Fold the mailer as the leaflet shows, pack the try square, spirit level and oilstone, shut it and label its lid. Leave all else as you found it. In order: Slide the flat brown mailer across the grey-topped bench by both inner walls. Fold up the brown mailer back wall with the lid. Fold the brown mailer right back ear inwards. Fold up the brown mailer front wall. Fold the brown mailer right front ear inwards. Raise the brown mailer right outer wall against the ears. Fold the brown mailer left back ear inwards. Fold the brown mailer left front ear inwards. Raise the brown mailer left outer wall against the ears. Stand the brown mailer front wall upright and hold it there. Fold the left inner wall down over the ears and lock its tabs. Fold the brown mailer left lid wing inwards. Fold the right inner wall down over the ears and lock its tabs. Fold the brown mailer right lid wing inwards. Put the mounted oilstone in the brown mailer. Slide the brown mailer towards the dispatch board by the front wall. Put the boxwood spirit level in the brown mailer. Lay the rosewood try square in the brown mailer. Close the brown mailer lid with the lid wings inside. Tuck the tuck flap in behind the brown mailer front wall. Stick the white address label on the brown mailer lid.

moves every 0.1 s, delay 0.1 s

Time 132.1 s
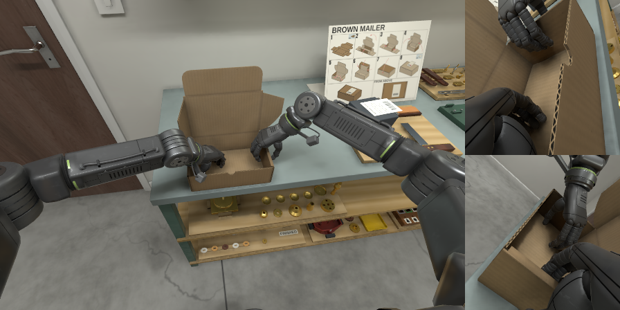C548 R526622357500600500400500494030t512518605i518561605m504560605r490561602l477563592e594576303 L485633350497600504432501427054t511495604i517428605m504428605r490427602l477425592e408574291 E492549

R511471498500498500500e510479500
R509491498
R505507499
R502513500
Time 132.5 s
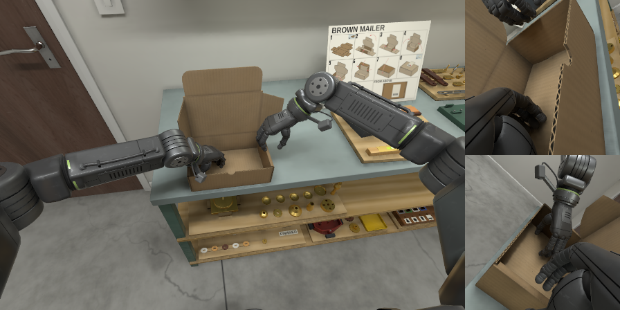C548 R529613356500600501400500492030t513518605i518561605m504560605r490561602l477563592e597571302 L485633350497600504432501427054t511495604i517428605m504428605r490427602l477425592e408574291 E492549

R500514500
R500514500
R501514500499500499500m499502502
hold
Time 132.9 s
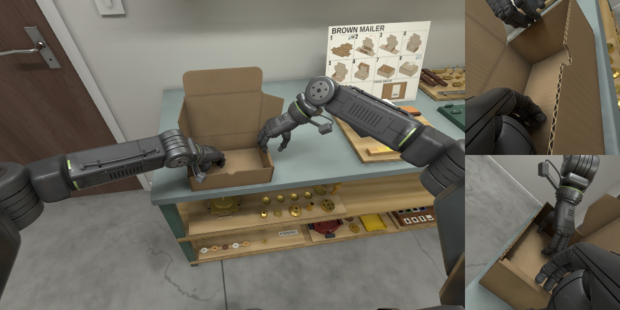C548 R530615357499600501400499492029t513518605i518561605m504559602r490561602l477563592e597573303 L485633350497600504432501427053t511494604i517427605m503428605r490427602l477425592e409574292 E492549

Rm499503505
R502510501
Rm500504506
Rm500505506
